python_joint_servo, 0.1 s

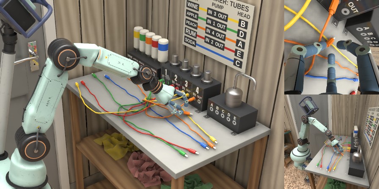R joints 10 5 102 -33 17 105, 618 -152 46, 66 -31 -69, -6 -93 36, 26, tips 0 -21 147, 19 10 147, -19 10 146. Torso joints 20. Base. Camera -453 -1343 975, 51 71 -48, 82 -58 1
arm.servo_j([0.182, 0.087, 1.779, -0.577, 0.292, 1.826])
arm.gripper.move(0.026)
arm.move_thumb(0.000, -0.021, 0.147)
arm.move_index(0.019, 0.010, 0.147)
arm.move_middle(-0.019, 0.010, 0.146)
torso.move(0.020)
base.move(0.000, 0.000, 0.000)

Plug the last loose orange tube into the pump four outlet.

arm.servo_j([0.174, 0.093, 1.770, -0.618, 0.308, 1.881])
